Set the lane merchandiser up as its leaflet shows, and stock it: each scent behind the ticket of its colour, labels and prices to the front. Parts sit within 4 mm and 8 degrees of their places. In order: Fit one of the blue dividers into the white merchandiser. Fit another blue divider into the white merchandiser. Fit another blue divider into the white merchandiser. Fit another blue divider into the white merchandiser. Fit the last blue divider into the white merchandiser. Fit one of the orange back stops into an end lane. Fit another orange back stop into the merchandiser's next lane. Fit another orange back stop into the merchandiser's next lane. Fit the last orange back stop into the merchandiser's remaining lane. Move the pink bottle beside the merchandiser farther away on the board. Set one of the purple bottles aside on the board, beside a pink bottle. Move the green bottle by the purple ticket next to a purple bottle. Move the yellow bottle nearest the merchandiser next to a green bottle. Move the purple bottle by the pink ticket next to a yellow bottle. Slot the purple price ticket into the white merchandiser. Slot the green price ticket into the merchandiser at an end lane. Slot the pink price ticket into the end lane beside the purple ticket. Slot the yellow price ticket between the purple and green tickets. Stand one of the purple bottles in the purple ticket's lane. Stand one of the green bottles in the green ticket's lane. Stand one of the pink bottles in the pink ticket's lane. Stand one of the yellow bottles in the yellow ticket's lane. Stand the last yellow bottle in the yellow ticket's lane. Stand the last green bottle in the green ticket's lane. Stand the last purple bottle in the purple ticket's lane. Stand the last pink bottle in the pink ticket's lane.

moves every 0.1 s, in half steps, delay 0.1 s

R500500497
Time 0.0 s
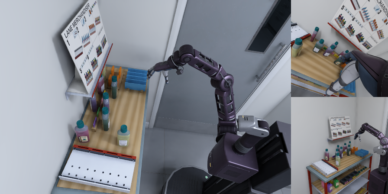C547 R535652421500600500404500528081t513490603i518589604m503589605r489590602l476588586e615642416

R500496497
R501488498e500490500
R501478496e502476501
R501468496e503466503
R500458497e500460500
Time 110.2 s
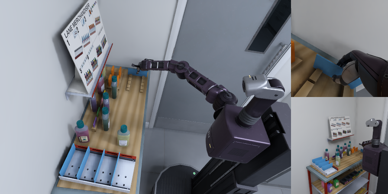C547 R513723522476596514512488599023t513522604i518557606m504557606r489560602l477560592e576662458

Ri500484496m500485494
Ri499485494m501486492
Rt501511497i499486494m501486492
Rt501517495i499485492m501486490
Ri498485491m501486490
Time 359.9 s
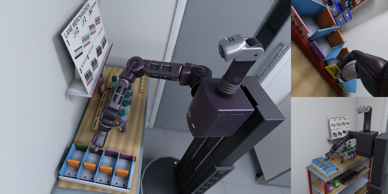C547 R464719359465594501488497401000t512532604i520543605m505545605r491535547l482535543e507644431

R501502498494506501500t501511496i499494498m500497498r500501500
R501504498496508502500
R501502498496506502500
R501502498496504502500
R501500498496504502500
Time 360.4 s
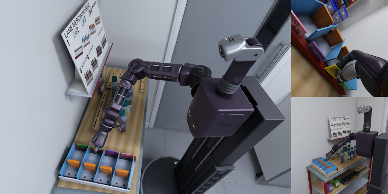C547 R464719359465594499483493402000t512532604i520543605m506546605r492536547l482535543e509648434

hold
hold
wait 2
R503498497500502500500
R501498498498504499500
R503500500496504499500
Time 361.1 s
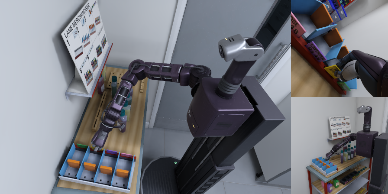C547 R464719359464593499481491402000t512532604i520543605m506546605r492536547l482535543e510650434

R503500500496504499500
R501498498496506499500
R501498498494506501500
hold
R501498498497502500500
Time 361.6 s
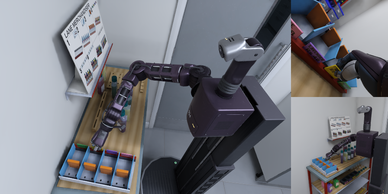C547 R464720359465594496476487404000t512532604i520543605m506546605r492536547l482535543e512653436

hold
hold
R503500497500502500500t503510497m499495498
R503502497
R504502498
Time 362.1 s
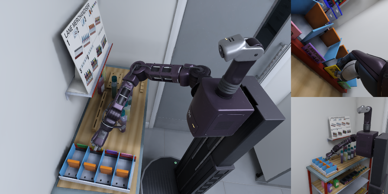C547 R464720359465594496475486404000t512532604i520543606m505545605r492536547l482535543e512654436

R504502498
R503504497
R500504497
R501504498
R503504497
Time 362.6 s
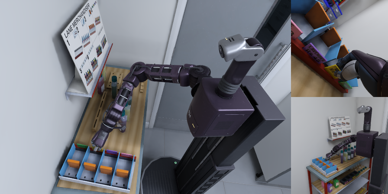C547 R464721359465594496475486404000t512532604i520543606m505545605r492536547l482535543e512654436

hold
hold
R501500498
hold
hold
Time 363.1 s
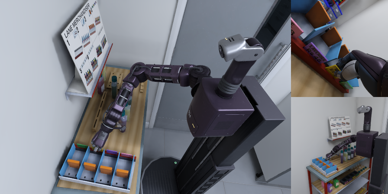C547 R464721358465594496475486404000t512532604i520543605m505545605r492536547l482535543e512655436

hold
R503500497
R504502498
R503504500
R503506500
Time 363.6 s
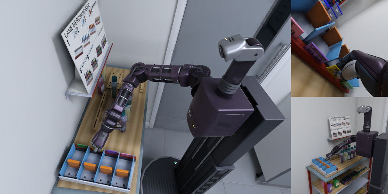C547 R464722358465594496475486404000t512532604i520543605m505545605r492536547l482535543e512655436

R501506498
hold
R501500498
R501500498
hold
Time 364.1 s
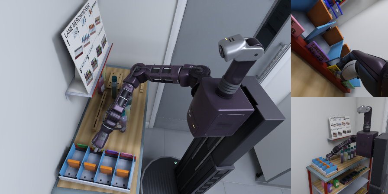C547 R464723359465594496475486404000t512532604i520543605m505545605r492536547l482535543e512656435

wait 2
Rt502508497i499496498m500497498
Rt501503499i500499499m500499499
Rt500499500i500501500m500501500
Rt500497500i500503500m500503500
Rt500495500i500505500m500505500
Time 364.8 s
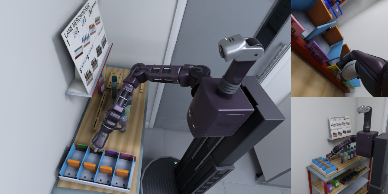C547 R464723359465594496475486404003t512530604i521545605m505547605r492536547l482535543e512656435

Rt500491500i500511500m500509500r500500503l500499503
Rt500494500i500509500m500507500r500499503
Rt500497500m500504500r500498506l501498505
Rr500499503l500499503
Rr500500503l500500503
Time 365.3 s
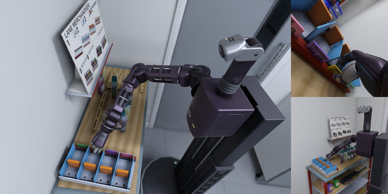C547 R464723359465594496475486404019t512524604i520555605m505555605r492534552l482533547e512656435

Rr500500502l500500501
Rl500500501
Rr500500502l500500501
hold
R501490498r500500501l501500501e500490500
R501474498e500474500
R504458498e500460500
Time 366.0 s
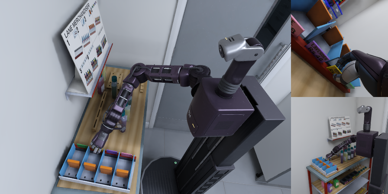C547 R464721359465594496475486404019t512524604i520555605m505555605r492534555l482533549e512653435

R504448498e499450502
R501442498e497448503
R501452498e499456502
R501460498e500460500
R501462498e500460500
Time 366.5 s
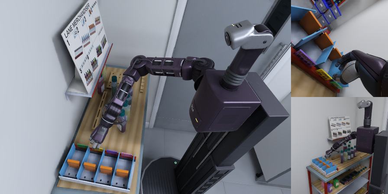C547 R464708359465594496475486404019t512524604i520555605m505555605r492534555l483533550e512641436

R501466498e501464498
R503480497e503476497
Re501492498
hold
R501498498
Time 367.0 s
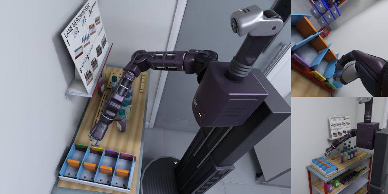C547 R464703358465594496475486404019t512524604i520555605m505555605r492534555l483533550e512636435

hold
Rt501497500i499503500m500503500
R504496501500502500500t501485500i499515500m500515500
R505492504501504498500t500482500i500518500m500518500
R510484510501506496500t500485500
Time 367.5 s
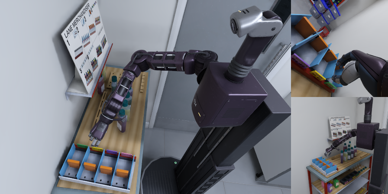C547 R464702359466594496473487405041t513513604i520567606m505567606r492534555l483533550e512636436

R513476516501510493500
R518466525502514488500
R523458532503518487500
R528450539504520485500
R531442547504524483500
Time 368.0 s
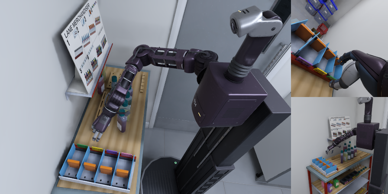C547 R469693367475597502459492409056t513505604i520573605m505573605r492534555l483533550e515631444

R536444553503526481500
R541452557501528480500e529462553
R547466565497528482500e541470557
R552484572494528485500
R555496572493528486500
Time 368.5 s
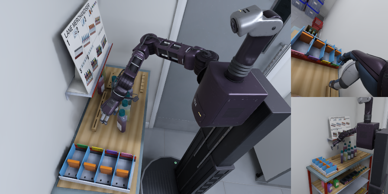C547 R481683384492600505437498422056t513505604i520573605m505573605r492534555l483533550e525623459

R554502566493528489500
R548512555494522492500
R535524542495516493500
R522532526497510495500
R510532510500506497500
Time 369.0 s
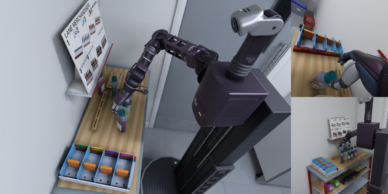C547 R492687398499600500424499435056t513505604i520573605m505573605r492534555l483533550e539624470

R503530500
R501528496
R500524497
R501518498
R501510498
